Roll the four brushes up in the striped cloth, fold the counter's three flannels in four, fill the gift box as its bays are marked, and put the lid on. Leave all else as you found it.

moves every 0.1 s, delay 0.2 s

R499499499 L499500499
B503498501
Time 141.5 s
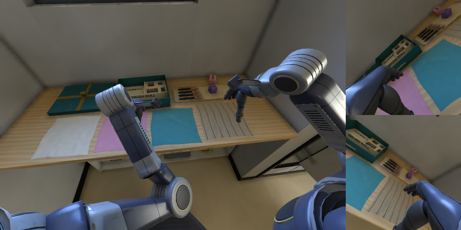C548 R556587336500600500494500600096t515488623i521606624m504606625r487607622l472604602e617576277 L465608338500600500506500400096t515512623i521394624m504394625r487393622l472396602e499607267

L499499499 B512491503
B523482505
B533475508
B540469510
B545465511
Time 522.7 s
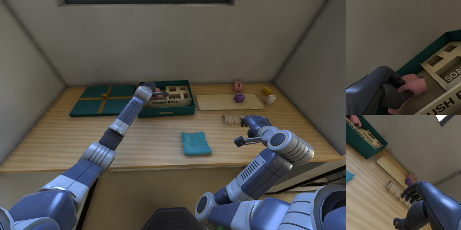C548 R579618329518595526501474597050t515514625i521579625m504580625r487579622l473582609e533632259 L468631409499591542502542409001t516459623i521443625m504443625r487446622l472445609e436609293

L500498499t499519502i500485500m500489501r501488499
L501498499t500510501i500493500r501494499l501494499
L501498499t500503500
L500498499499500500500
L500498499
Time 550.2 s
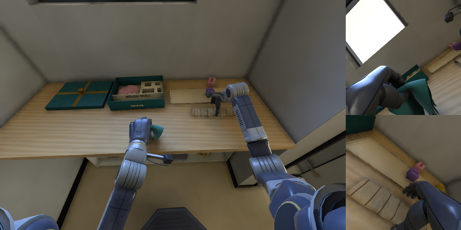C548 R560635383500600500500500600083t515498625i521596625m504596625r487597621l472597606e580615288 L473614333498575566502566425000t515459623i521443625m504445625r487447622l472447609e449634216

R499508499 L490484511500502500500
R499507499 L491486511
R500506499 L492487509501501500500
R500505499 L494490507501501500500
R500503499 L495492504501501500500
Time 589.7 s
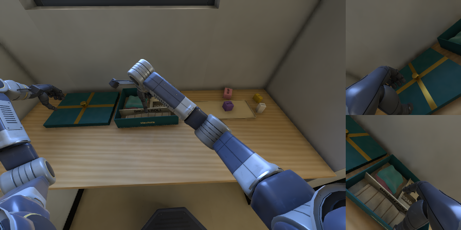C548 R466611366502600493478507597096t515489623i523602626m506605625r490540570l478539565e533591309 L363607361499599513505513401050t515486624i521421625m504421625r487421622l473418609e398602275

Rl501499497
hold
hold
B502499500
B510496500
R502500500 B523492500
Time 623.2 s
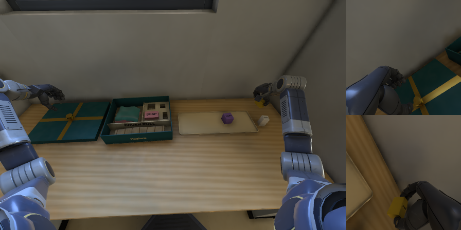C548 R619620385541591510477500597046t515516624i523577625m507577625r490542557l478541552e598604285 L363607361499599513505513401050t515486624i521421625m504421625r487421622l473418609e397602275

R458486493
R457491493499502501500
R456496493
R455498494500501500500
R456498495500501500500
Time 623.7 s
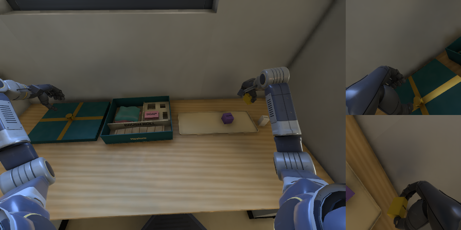C548 R595612381541591508480500598046t515516624i523577625m507577625r490542556l478542551e593606288 L363606361499599513505513401050t515486624i521421625m504421625r487421622l473418609e397602275

R456499494500502500500
R456499494500502500500e486499511
R456498494e486497512
R457498494500501500500e484497513
R457499494500502500500
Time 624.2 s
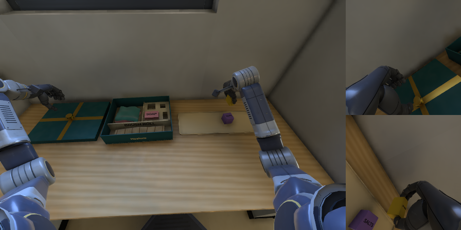C548 R571612378542591508483500599046t515516624i523577625m507577625r490542556l478542551e585607293 L363607361499599513505513401050t515486624i521421625m504421625r487421622l473418609e398602275

R456498495
R456498495499501500500
R457498494499502500500
R457498494500502500500
R457498494
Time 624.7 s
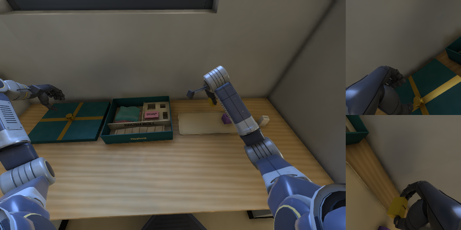C548 R546611375542591506486500599046t515516624i523577625m507577625r490542556l478542551e573605300 L363607361499599513505513401050t515486624i521421625m504421625r487421622l473418609e398602275

R457499494500501500500e475491512
R457499494500502500500e474489512
R457498494
R457498494500501501500
R457499495501501501500
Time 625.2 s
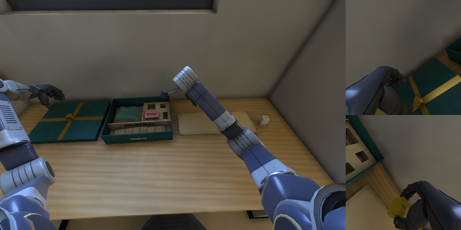C548 R521611372543590504489500599046t515516624i523577625m507577625r490542556l478542551e558600307 L363607361499599513505513401050t515486624i521421625m504421625r487421622l473418609e398602275

R458500495501501500500
R459503495
R459506496
R466514497
R479524498
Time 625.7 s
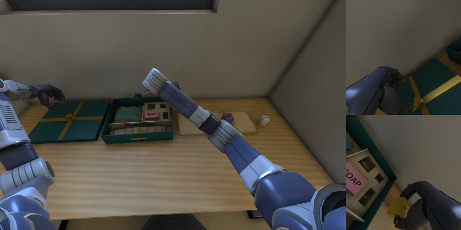C548 R497612370543590504491500600046t515516624i523577625m507577625r490542556l478542551e540595309 L363607361499599513505513401050t515486624i521421625m504421625r487421622l473418609e398602275

R492527498e496507496
R499523499
R501516499
hold
hold
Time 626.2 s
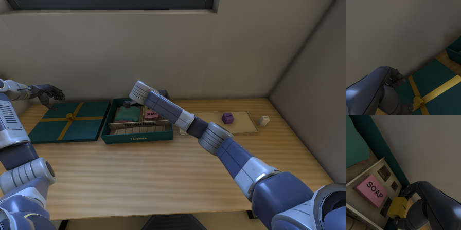C548 R488624369543590504491500600046t515516624i523577625m507577625r490542556l478542551e537598306 L363607361499599513505513401050t515486624i521421625m504421625r487421622l473418609e398602275

hold
hold
hold
R503499499
hold
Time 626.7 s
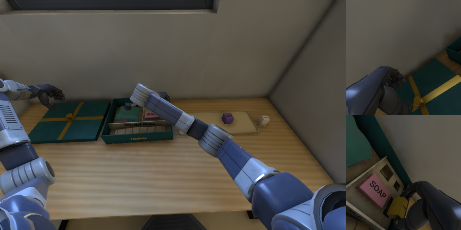C548 R488625369542590504491500600046t515516624i523577625m507577625r490542556l478542551e537599306 L363607361499599513505513401050t515486624i521421625m504421625r487421622l473418609e398602275

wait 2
R501500499
R501502500
R501504500
R501504499
R501504499
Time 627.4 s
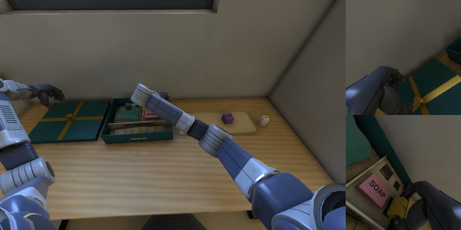C548 R489625369542590504491500600046t515516624i523577625m507577625r490542556l478542551e537599306 L363607361499599513505513401050t515486624i521421625m504421625r487421622l473418609e398602275

R501504499
R501504499
R501505499
R501505499
R501504499
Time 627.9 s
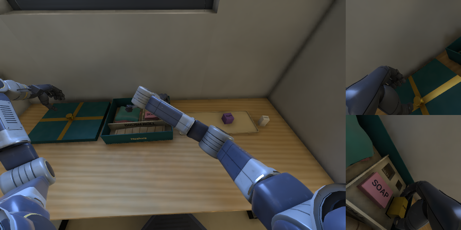C548 R489628369542590504491500600046t515516624i523577625m507577625r490542556l478542551e538600305 L363607361499599513505513401050t515486624i521421625m504421625r487421622l473418609e398602275

R501504499
R501505498
R501504498
R501502499
R502501500
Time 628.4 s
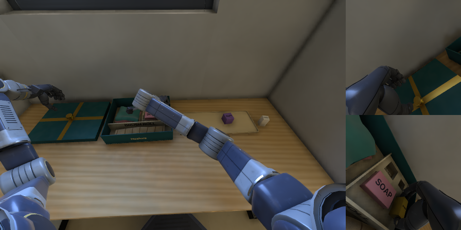C548 R489631369542590504491500600046t515516624i523577625m507577625r490542556l478542551e538602304 L363607361499599513505513401050t515486624i521421625m504421625r487421622l473418609e398602275

hold
R501500499
hold
hold
hold
Rt499506500i500497500m500497500r500501500
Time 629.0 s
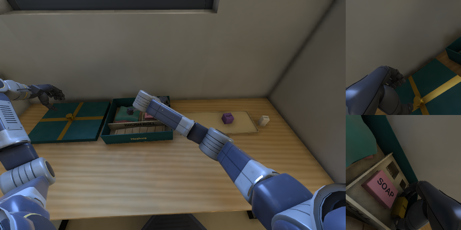C548 R489632369542590504491500600046t515516624i523577625m507577625r490542556l478542551e538602304 L363607361499599513505513401050t515486624i521421625m504421625r487421622l473418609e398602275

Rt500502500i500499500m500499500
Rt500499500i500501500m500501500r500499500
Rt501498500i500502500m500502500r500499500
Rt500497500i500504500m500503500
Rt500496500i500504500m500504500
Rr500500502l500499501
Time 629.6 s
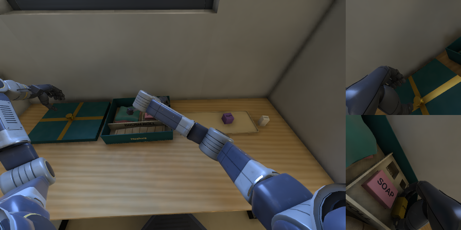C548 R489632369542590504491500600050t515514625i524580626m507579625r490542556l478542551e538602304 L363607361499599513505513401050t515486624i521421625m504421625r487421622l473418609e398602275

Rr500500504l500498503
R501499499r500499503l501498506
R501495499r500499506l501499503
R501491499r500500504
R501486499r500500504l500500502
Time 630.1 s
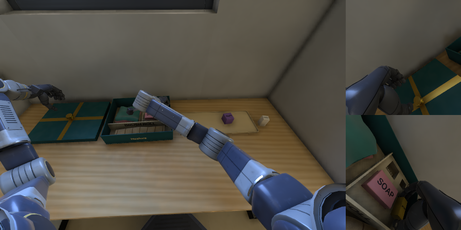C548 R489631369542590504491500600056t515511625i524582626m507582625r490541560l478540556e538602304 L363607361499599513505513401050t515486624i521421625m504421625r487421622l473418609e398602275

R502481499t500499500i500501500m500501500l500500503
R502476499r500500502
R503473499t500498500i500502500m500502500r500500502
R503474498l500500501
R504478499r500499501
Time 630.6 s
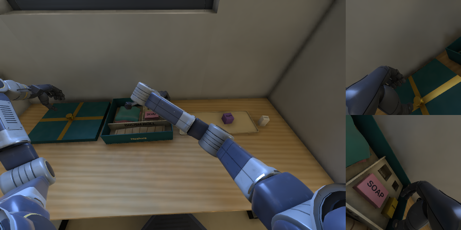C548 R489620369542591505491499600058t515510625i524583626m507583625r490541565l478540558e537597307 L363607361499599513505513401050t515486624i521421625m504421625r487421622l473418609e398602275

R503487499
Rl501499501
R501499499
hold
R502499499
R507499499500497500500
R514499498500493500500e518505501
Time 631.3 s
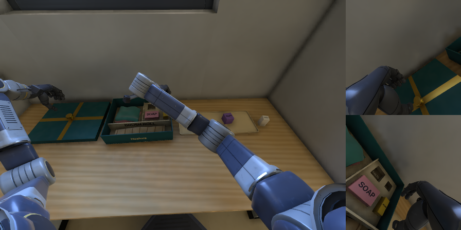C548 R490614369542590504491500600060t515509625i524584626m507584625r490540566l479539560e537595308 L363607361499599513505513401050t515486624i521421625m504421625r487421622l473418609e398602275

R520498497500489500500
R525498497499487500500i500501500
R529498497499485501500
R531497496500483501500
R532497496500482500500
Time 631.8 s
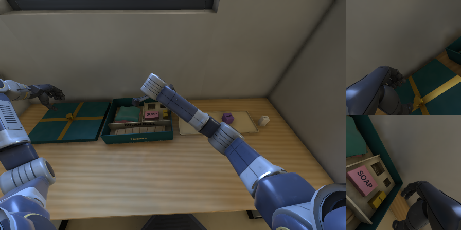C548 R499614369541590511473500596061t515509625i524585626m507584625r490540566l479539560e552601307 L363607361499599513505513401050t515486624i521421625m504421625r487421622l473418609e398602275

R532498496500482500500m500501500
R533499497500483500500
R533499497500483500500e532509484
R533499496500482500500e531507483
R533501496499482500500t500499500
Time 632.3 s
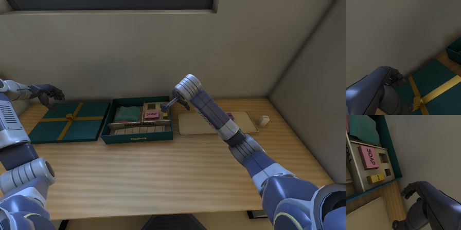C548 R516613368534591525442500581061t515509625i524585626m507585625r490540566l479539560e571609298 L363607361499599513505513401050t515486624i521421625m504421625r487421622l473418609e398602275

R533501497499483500500
R533502497500483500500
R533502497500482500500
R533502496500482500500
R533502497500483500500
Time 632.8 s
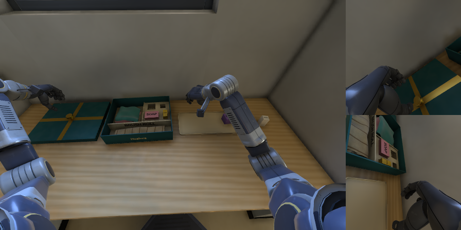C548 R534614367524591535418500557062t515508625i524585626m507585625r490540566l479539560e584613288 L363607361499599513505513401050t515486624i521421625m504421625r487421622l473418609e398602275

R533502497500483500500
R533502497500482500500
R533502497500482500500i500501500m500501500
R532503497500482500500
R531503497500483500500
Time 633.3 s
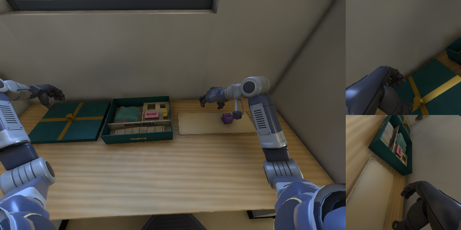C548 R551615366511591541403500526062t515508625i524585626m507585625r490540566l479539560e592612282 L363607361499599513505513401050t515486624i521421625m504421625r487421622l473418609e398602275

R529504498500483499500
R527506498500483499500
R527510498500486500500e510489502
R527515498500489500500
R522518498500492500500
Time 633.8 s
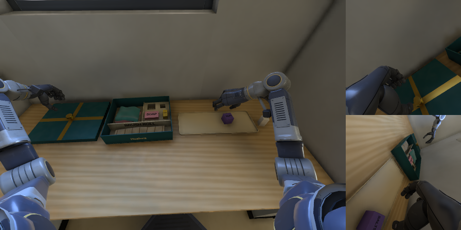C548 R567618365497591542400500494063t515508625i524586626m507586625r490540566l479539560e598606283 L363607361499599513505513401050t515486624i521421625m504421625r487421622l473418609e398602275

R515517498500494500500
R508510498
hold
R500500499500500499500
hold
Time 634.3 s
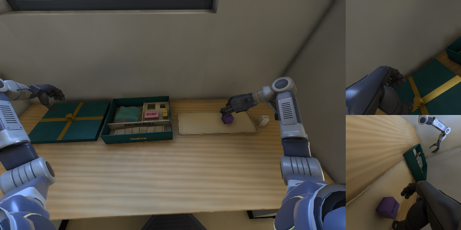C548 R575626365492591542402499482063t515508625i524586626m507586625r490540566l479539560e599606282 L363607361499599513505513401050t515486624i521421625m504421625r487421622l473418609e397602275

hold
hold
hold
R499499499
hold
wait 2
